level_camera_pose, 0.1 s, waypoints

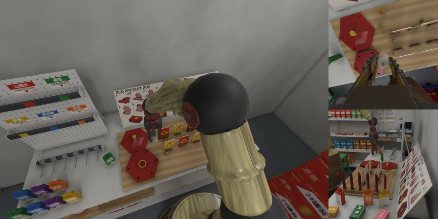R -55 746 440, 0 100 1, 99 -1 11, 36. Camera 945, 0 75 66, 100 0 0
R486687360500600501599499511036

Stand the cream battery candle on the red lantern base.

R471694340500600500599500511027
